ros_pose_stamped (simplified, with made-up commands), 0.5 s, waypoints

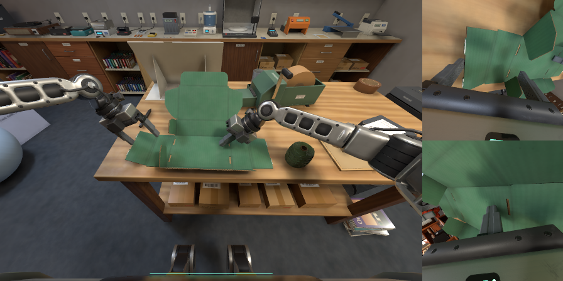R 478 -45 16, 2 65 -76, -1 -76 -65, 0. L 464 250 62, -1 -40 -92, -3 -92 40, 110. Base. Head 0 49. Camera 116 1 438, 66 0 -75, 0 -100 0
right_pose: {position: {x: 0.4776, y: -0.0446, z: 0.0155}, orientation: {x: -0.938, y: 0.009, z: -0.008, w: 0.346}}
right_gripper: {position: 0.0000}
left_pose: {position: {x: 0.4644, y: 0.2496, z: 0.0616}, orientation: {x: 0.979, y: -0.014, z: -0.003, w: 0.203}}
left_gripper: {position: 0.1100}
base: {forward: 0.0000, left: 0.0000, turn_left: 0.000}
head: {pan: 0.000, tilt: 0.849}

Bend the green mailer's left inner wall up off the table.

right_pose: {position: {x: 0.4758, y: -0.0414, z: 0.0027}, orientation: {x: -0.940, y: 0.010, z: -0.002, w: 0.342}}
right_gripper: {position: 0.0003}
left_pose: {position: {x: 0.4631, y: 0.2011, z: 0.0915}, orientation: {x: 0.977, y: -0.019, z: -0.004, w: 0.212}}
head: {pan: -0.002, tilt: 0.848}
